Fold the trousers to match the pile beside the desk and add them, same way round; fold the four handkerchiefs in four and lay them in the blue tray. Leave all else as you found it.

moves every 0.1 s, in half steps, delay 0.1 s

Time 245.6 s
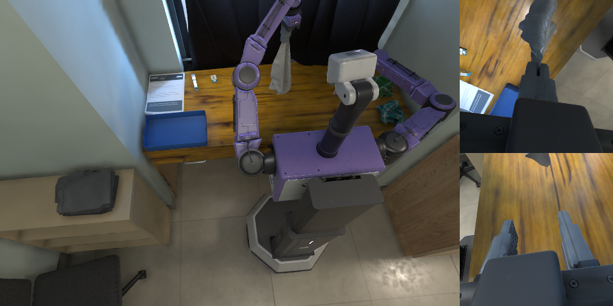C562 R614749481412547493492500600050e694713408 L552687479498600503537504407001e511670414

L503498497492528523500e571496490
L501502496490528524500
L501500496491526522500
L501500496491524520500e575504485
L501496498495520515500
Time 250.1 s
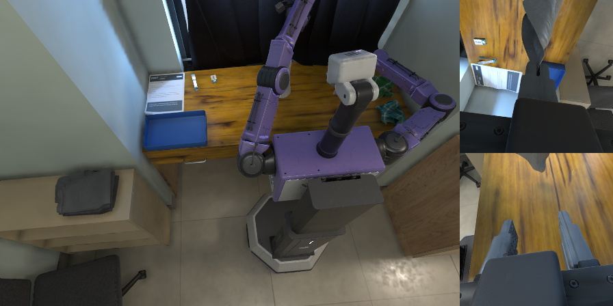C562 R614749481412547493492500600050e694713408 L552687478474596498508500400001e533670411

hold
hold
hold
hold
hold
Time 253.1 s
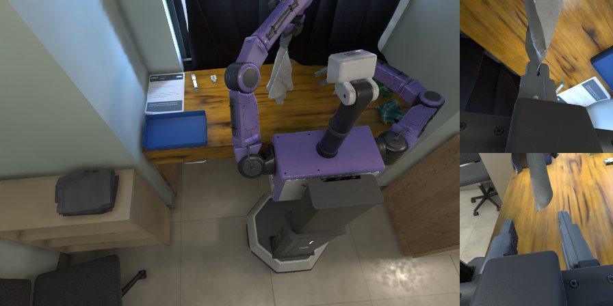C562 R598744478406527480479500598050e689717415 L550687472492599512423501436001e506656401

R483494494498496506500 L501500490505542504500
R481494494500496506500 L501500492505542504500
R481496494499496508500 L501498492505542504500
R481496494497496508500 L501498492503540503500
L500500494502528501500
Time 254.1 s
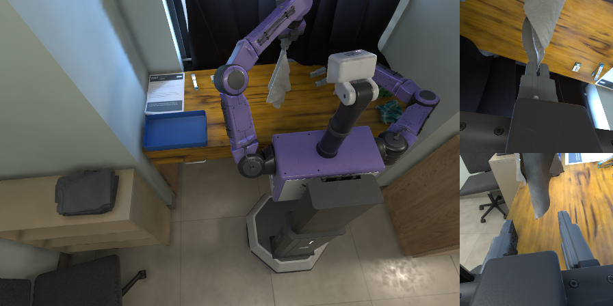C562 R593742476405521475475500597050e686718417 L551687469495598520403500475001e498657400

hold
hold
hold
hold
hold
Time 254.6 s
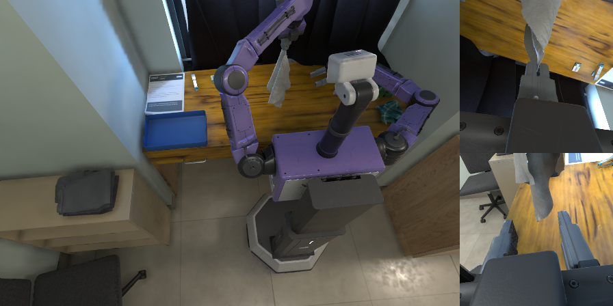C562 R593742476405521475475500597050e686718417 L551687469495598519403500475001e498657400

hold
hold
hold
hold
hold
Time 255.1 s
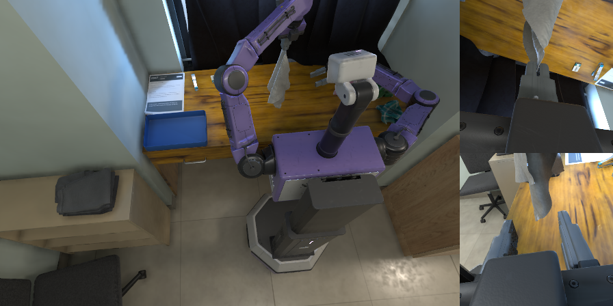C562 R593742476405521475475500597050e686718417 L551687469495598519403500475001e498657400

hold
hold
hold
hold
hold
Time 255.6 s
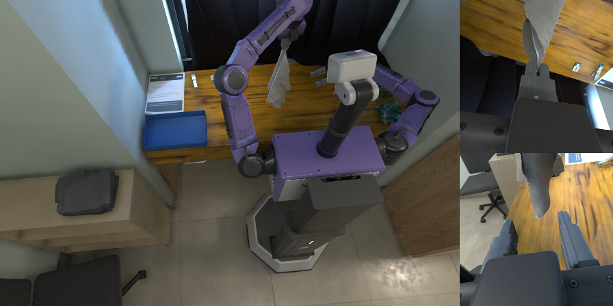C562 R593742476405521475475500597050e686718417 L551687469495598519403500475001e498657400

hold
hold
hold
hold
hold
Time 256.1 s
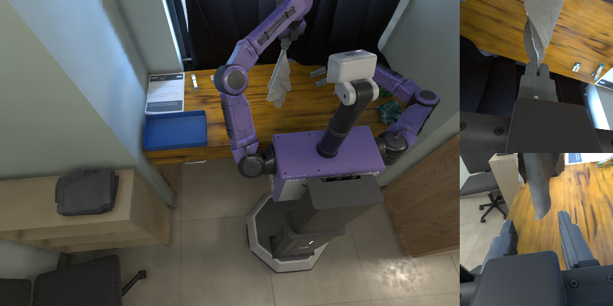C562 R593742476405521475475500597050e686718417 L551687469495598519403500475001e498657400

hold
hold
hold
hold
R494498498500500500480
R473498485499504504500
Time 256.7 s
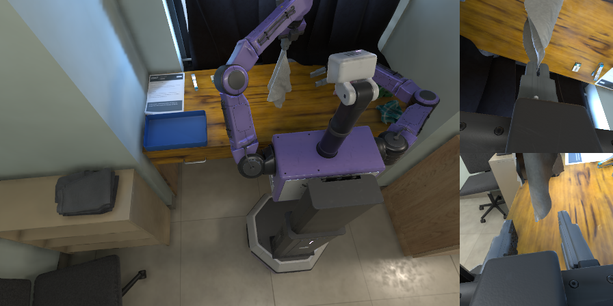C562 R593742476405521475475500597049e686718417 L551687469495598519403500475001e498657400

R449500468499510508500
R432502456499514510500
R427500453499516510500
R427500453498516512500e511520485 L500500500502502501500
R427500455499516510500e505522491 L500500500
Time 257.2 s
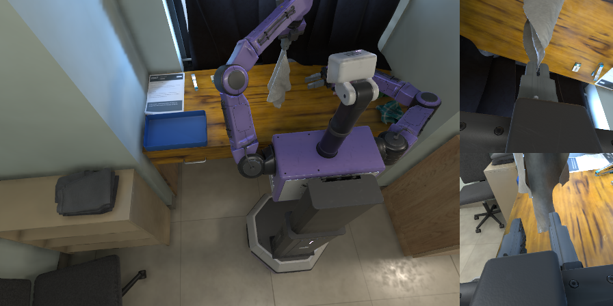C562 R583742470403516482481500598030e688719415 L551687469495598519403500475001e498657400

R429502466497510508497
R429502479499506504500 L500500500500500500500
R430502487
R435504491
R456504494
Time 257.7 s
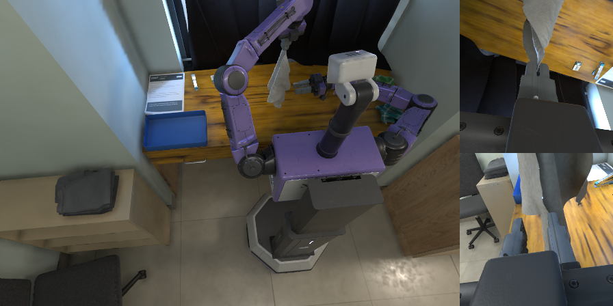C562 R566743463401510489489500599027e685723418 L551687469495598520403500475001e498657400

R478502497
hold
hold
hold
hold
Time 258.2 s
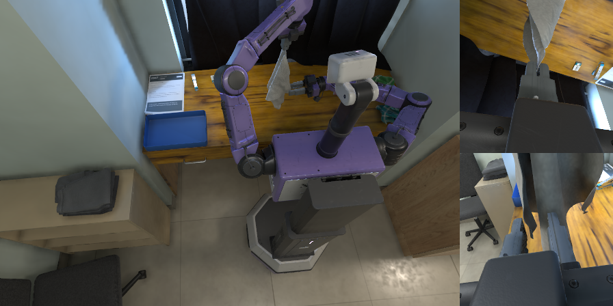C562 R562743462401510489489500599027e683723419 L551687469495598520403500475001e498657400

hold
hold
hold
hold
hold
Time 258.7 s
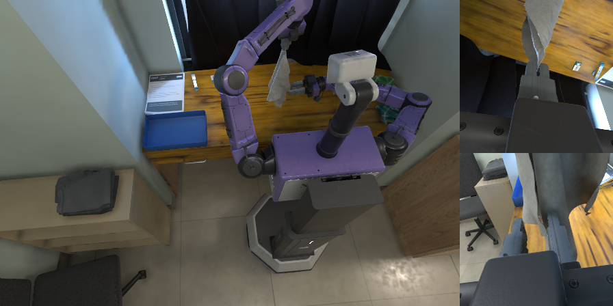C562 R562743462401510489489500599027e683723419 L551687469495598520403500475001e498657400

hold
hold
hold
hold
hold
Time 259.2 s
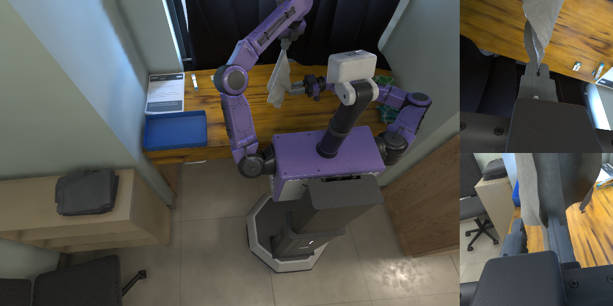C562 R562743462401510489489500599027e683723419 L551687469495598520403500475001e498657400

hold
hold
hold
hold
hold
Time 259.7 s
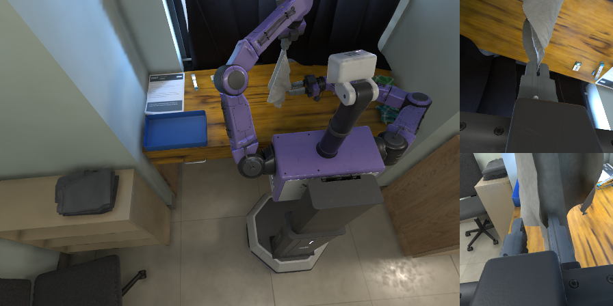C562 R562743462401510489489500599027e683723419 L551687469495598520403500475001e498657400

hold
hold
hold
hold
hold
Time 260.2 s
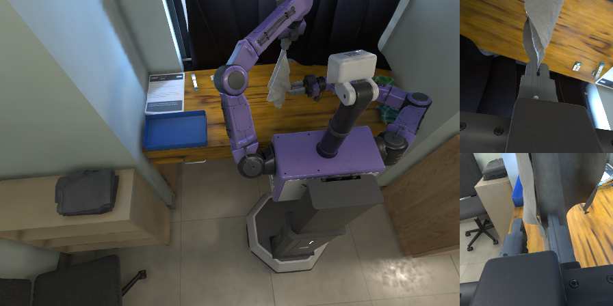C562 R562743462401510489489500599027e683723419 L551687469495598520403500475001e498657400

hold
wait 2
R498500499500500500489
R496500501
R494498500500500500484
hold
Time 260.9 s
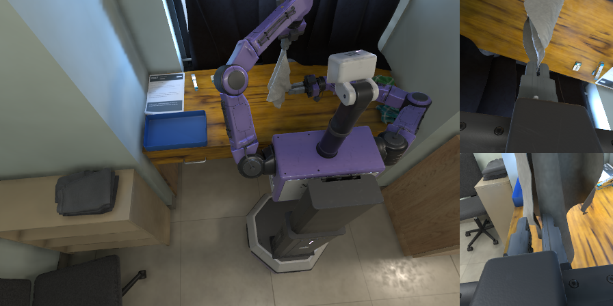C562 R562743462401510489489500599003e683724420 L551687469495598520403500475001e498657400

hold
R500500500
hold
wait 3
R509496499502500488500 L496504494496490494500
R520492498503500478500 L490510491491482489500
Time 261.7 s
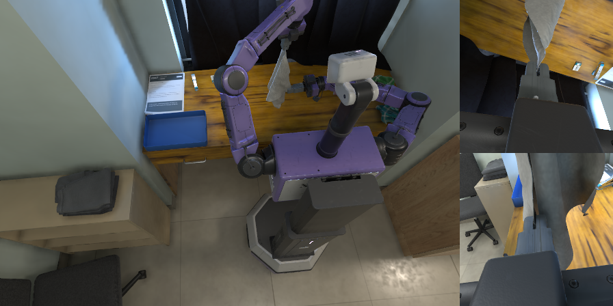C562 R561743462401510489489500599002e683723420 L551687469495598520403500475001e498657400

R528490499504500470500 L487514487487474483500
R528490497503500465500 L485516487485472480500
R528490497503500465500 L487516487485470480500e471508499
R529488495503500465500 L487516489487470483500
R532488498503500465500 L487518487487472483500
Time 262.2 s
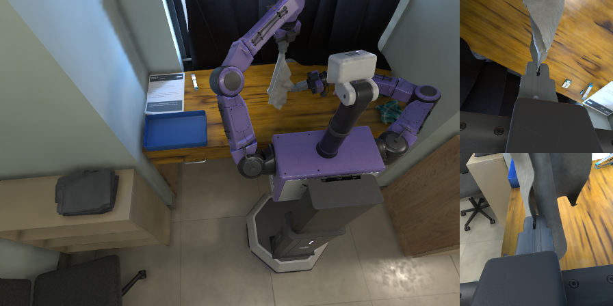C562 R566741462405530489489500599002e685712419 L548689467503599512409508459001e494658399

R534486499503500465500 L485518487487472483500
R534486499503502465500 L485518487487472481500
R535486497503502465500 L483520488487470481500
R535486497503500465500 L483520488485470480500
R534486499503500465500 L485520489485470480500
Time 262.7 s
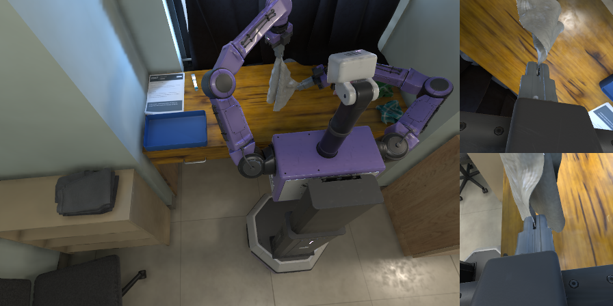C562 R573738461416553491490500599002e686698416 L545694464515599504422514439001e487659398

R534484499503500465500 L485522489485472480500
R532480498503500465500e488454492 L487524489487472481500
R532478498503500465500e486454491 L487526487487472481500
R530476499503500465500e481454494 L489526488487470483500
R532476500503502465500e479454493 L489526488487470483500
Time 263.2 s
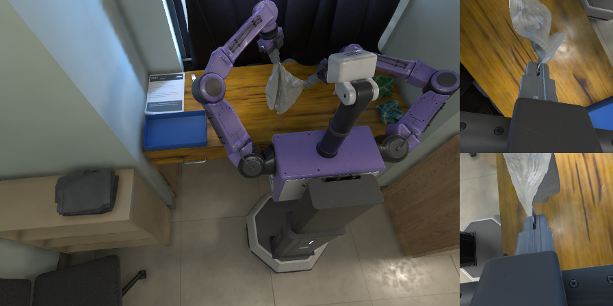C562 R581734461434575493490500600002e683686413 L542699462530595499441517421001e477663395

R530478497501502465500 L489526488487472483500
R530478497503500465500 L491528489487472481500
R526476498503500465500 L493528489485472480500
R524474497503500465500 L495528490485470480500
R524474497503500465500 L497528491487470481500
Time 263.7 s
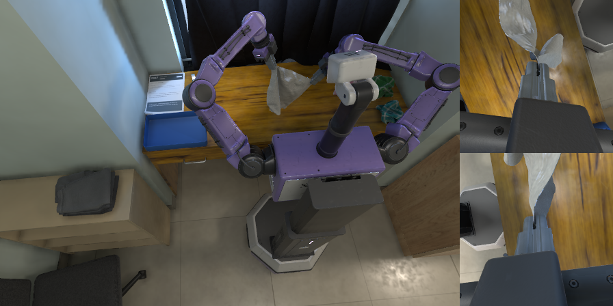C562 R588729461455589496491500600002e678676412 L540705459543590497461516409001e470667391

R526474498503500465500 L497528491487470481500
R526474498503500465500 L497528491487472483500
R524474497503502465500 L497526491487472483500
R522476499503502465500 L499526491487472481500
R520478498503502465500 L499526491487470481500e465528480
